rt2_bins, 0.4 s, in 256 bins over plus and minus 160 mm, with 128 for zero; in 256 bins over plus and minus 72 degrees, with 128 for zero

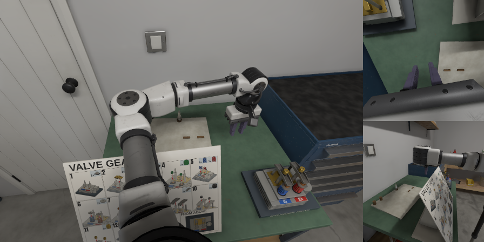R 674 -285 153, 0 0 -100, -11 99 0, 27. Base. Camera 251 -11 657, 71 -10 -70, -13 -99 0

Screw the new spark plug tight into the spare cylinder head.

0 184 175 116 127 128 164 193 128 128 128
